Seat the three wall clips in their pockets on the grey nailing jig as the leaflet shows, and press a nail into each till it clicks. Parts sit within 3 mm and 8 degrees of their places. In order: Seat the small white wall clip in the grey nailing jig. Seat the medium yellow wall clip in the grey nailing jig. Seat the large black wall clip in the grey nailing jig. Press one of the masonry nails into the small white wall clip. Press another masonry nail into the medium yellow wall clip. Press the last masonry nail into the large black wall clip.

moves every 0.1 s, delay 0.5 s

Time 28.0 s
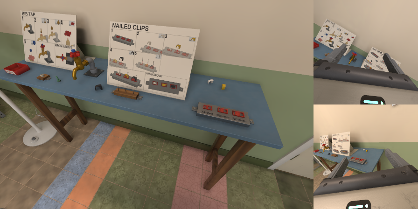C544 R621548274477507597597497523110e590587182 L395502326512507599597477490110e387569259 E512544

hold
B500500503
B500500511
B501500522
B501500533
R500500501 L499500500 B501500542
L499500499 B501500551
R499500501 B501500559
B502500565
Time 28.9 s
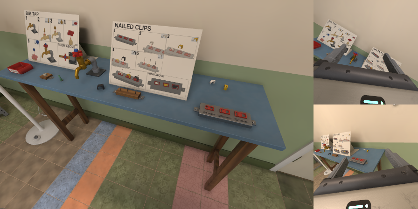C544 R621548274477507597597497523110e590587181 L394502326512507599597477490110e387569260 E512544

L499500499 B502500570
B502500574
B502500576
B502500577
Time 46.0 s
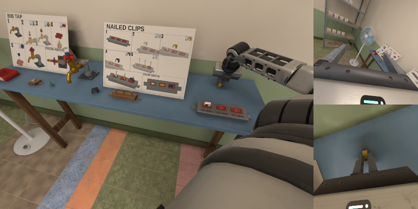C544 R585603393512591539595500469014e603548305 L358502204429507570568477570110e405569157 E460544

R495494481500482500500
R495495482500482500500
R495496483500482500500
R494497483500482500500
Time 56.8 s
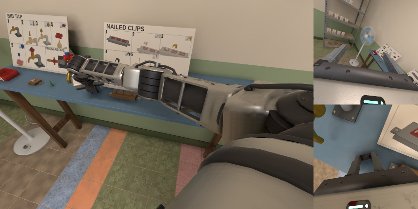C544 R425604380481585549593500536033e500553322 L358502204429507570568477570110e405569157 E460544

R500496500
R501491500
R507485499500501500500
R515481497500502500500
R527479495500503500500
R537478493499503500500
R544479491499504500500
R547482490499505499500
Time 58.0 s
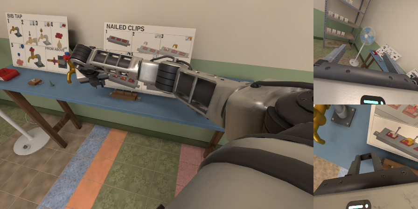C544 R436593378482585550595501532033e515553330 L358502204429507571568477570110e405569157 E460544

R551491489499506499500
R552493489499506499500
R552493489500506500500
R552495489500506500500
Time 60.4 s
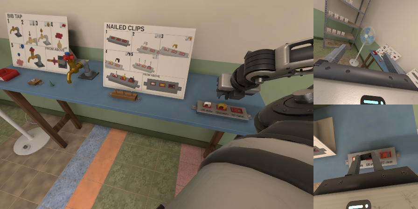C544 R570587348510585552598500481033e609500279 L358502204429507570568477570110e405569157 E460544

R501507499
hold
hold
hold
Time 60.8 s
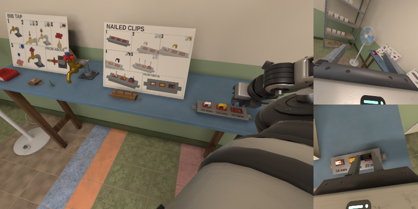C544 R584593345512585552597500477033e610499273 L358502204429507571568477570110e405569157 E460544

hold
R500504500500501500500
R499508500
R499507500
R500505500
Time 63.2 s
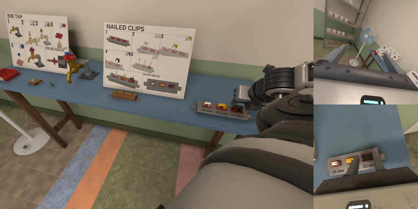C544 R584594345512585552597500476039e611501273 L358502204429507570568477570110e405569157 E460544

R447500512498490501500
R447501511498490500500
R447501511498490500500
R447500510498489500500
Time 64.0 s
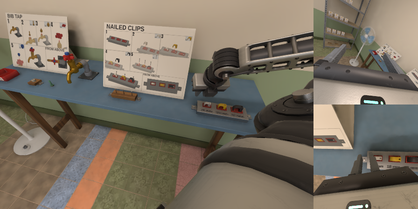C544 R544590356500588548600500501020e606517302 L358502204429507571568477570110e405569157 E460544

R446499507499490500500
R447499506498491500500
R449499506498491500500
R454500505499492500500
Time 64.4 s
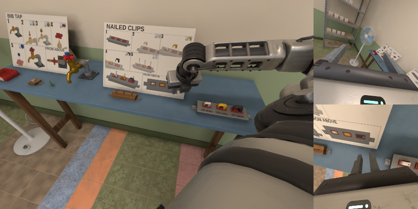C544 R520590360493590544599500517020e594534319 L358502204429507570568477570110e405569157 E460544

R459501504500494499500
R467502503500495500500
R474504503500496500500
R485507502500498500500
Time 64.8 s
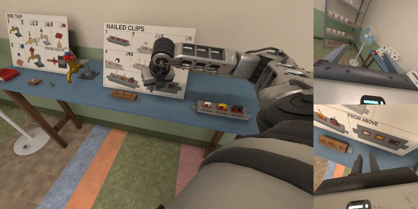C544 R496590363487591539595500532020e574548330 L358502204429507570568477570110e405569157 E460544

R493508501
R498506500
hold
hold
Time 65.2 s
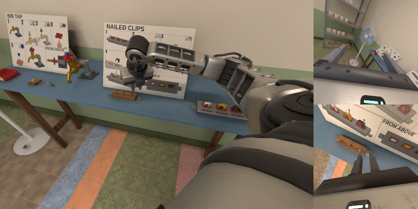C544 R478590365484592536591500541020e557553335 L358502204429507570567477570110e405569157 E460544

hold
hold
R498505505
R497509509
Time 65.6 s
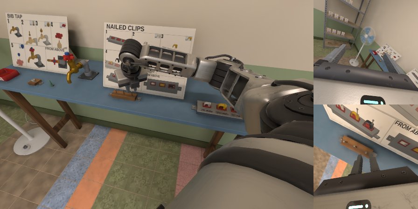C544 R473593366483592536590500543020e553555335 L358502204429507570568477570110e405569157 E460544

R498509506
R499507502500500501500
R500506500
R501505500500500500479
R500504500
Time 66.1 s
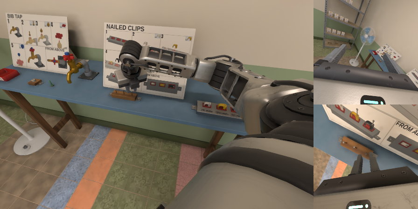C544 R473595367483592536590500543020e553555335 L358502204429507570568477570110e405569157 E460544

hold
hold
hold
hold
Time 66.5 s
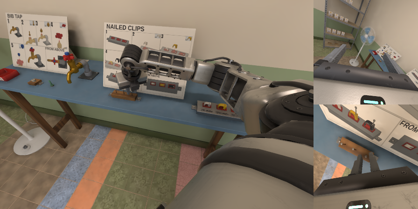C544 R473598368482592536590500543020e552556334 L358502204429507570568477570110e405569157 E460544

R500498500
R500493500
R500487500
R501485500
R508484498500501500500e506491502
R516485496500502500500e515489501
R529487493499504500500
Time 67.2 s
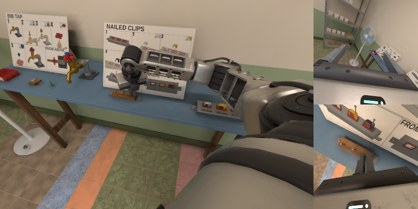C544 R473598368483592536590500543005e552556334 L358502204429507570568477570110e405569157 E460544

R540490491499506500500
R547493490499507499500
R550495489499508499500
R551496488499509499500
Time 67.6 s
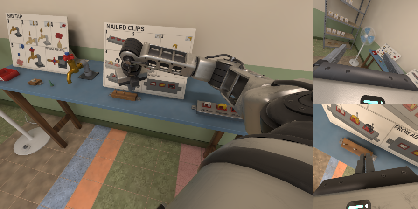C544 R474592368483592536591500543005e554554335 L358502204429507570568477570110e405569157 E460544

R552496488499509500500
R552497488498509500500
R552498488498509499500
R551498488499509499500
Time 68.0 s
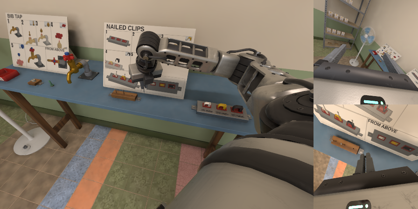C544 R490587364486592537594500535005e568549333 L358502204429507571568477570110e405569157 E460544

R551497488499509500500
R551498488499508500500
R549499489499508500500e521463458
R545500489499507500500e515471460
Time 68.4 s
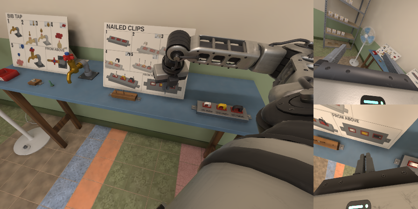C544 R513586359491592537598501522005e589538323 L358502204429507571568477570110e405569157 E460544

R539500491499505500500
R532502493499504499500
R524505494499504499500
R514508497
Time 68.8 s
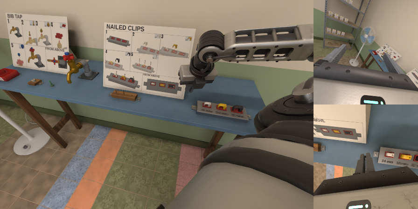C544 R536585353496593537600500509005e604520306 L358502204429507571568477570110e405569157 E460544

R506509499
R502506500
R501502500
hold
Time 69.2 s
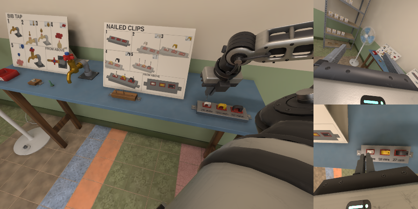C544 R554585349500593536600500500005e609508291 L358502204429507570568477570110e405569157 E460544

R500500500
hold
hold
R500501501
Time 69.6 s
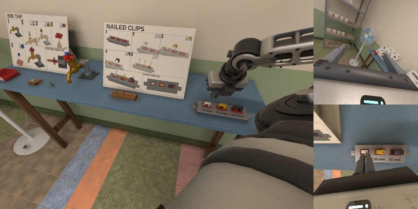C544 R558588348501594535600500498005e609507289 L358502204429507571568477570110e405569157 E460544

R500502503
R500503504
R500504504501500501500
R500504504
R500504504
R500504503
R500504501
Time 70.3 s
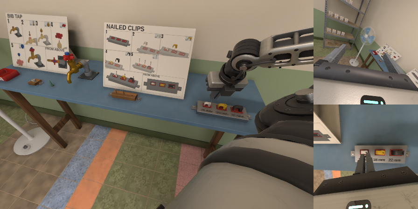C544 R558589349501593535600500498005e609507289 L358502204429507570568477570110e405569157 E460544

R500505500
R500507500
R500507500
R500506500
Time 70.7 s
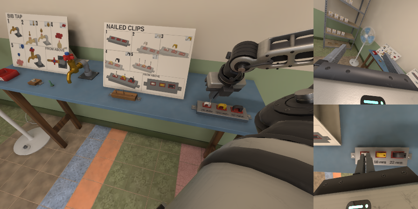C544 R558590351500593536600501498005e609508291 L358502204429507570568477570110e405569157 E460544

R500507499
R500508499
R500509499
R500511499
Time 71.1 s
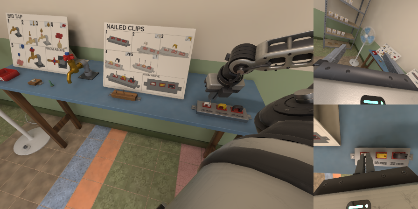C544 R558592351500593537600501498005e609509292 L358502204429507571568477570110e405569157 E460544

R500512499
R500510499
R501510499
hold
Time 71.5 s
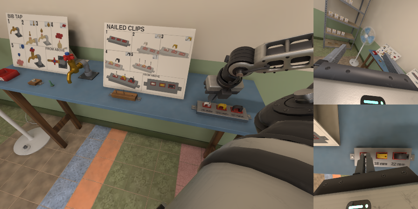C544 R558593351500593537600501498005e609509292 L358502204429507571568477570110e405569157 E460544

hold
hold
R500504499
R500502499498500500512
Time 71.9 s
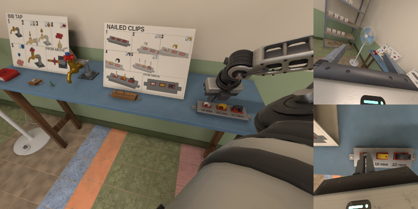C544 R558595351500593538600501498005e609510293 L358502204429507571568477570110e405569158 E460544

R500501499
hold
hold
hold
hold
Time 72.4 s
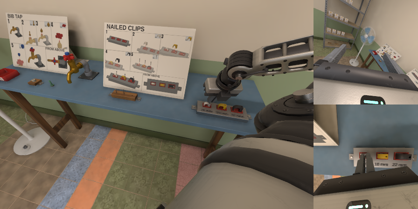C544 R558595351500593537600501498006e609510293 L358502204429507571568477570110e405569157 E460544

R500492500
R499484500
R494482501
R486485503500498500503
R472490506500496500500
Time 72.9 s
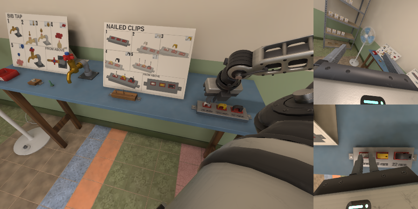C544 R558596351500593536600501498017e609510293 L358502204429507570568477570110e405569157 E460544

R461494508500495500500
R455497510501494500500
R451499510501493500500
R449501510501493500500
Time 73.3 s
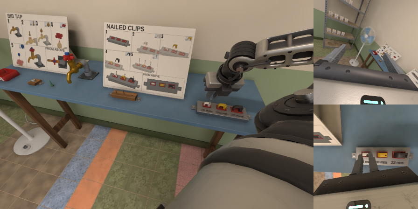C544 R556589351500593536600501498017e609509291 L358502204429507570568477570110e405569157 E460544

R449502510501493500500
R449502510501492500500
R449502510501492500500
R448502510501492500500e458531527
